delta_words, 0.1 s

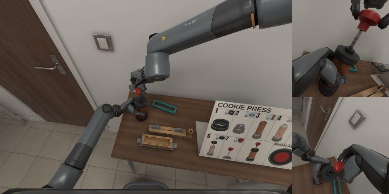R -30 454 391, 1 100 0, -50 0 87, 38, tips 16 18 123, 26 72 124, 6 72 124, -13 40 66. L -12 618 390, 89 44 -14, -18 4 -98, 36, tips 17 -16 123, 25 -67 124, 6 -72 124, -14 -43 56. Base. Head 0 53. Camera 698, 0 79 61, 100 0 0

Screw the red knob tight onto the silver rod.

R left 1 away 1 cw 2 close 2t500499500i500496500m500496500r500500500 L down 1 tipaway 0 close 15t501465490i500513497m499519492r500500500 B500500500
